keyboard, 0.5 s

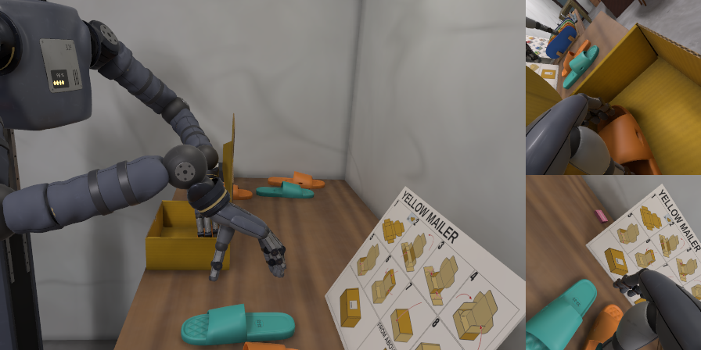R -16 385 712, 4 99 -13, 95 0 31, 96, tips 15 -10 124, 21 103 125, 4 103 125, -12 104 122, -28 102 103. L -128 492 1078, 13 99 1, -8 0 100, 88, tips 15 6 125, 21 -97 125, 4 -98 125, -12 -98 122, -27 -96 107. Base. Camera 529, 1 28 96, 100 -4 0

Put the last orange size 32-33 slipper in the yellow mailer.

R> d10 f3 s18 e2 x1 L> r21 x1
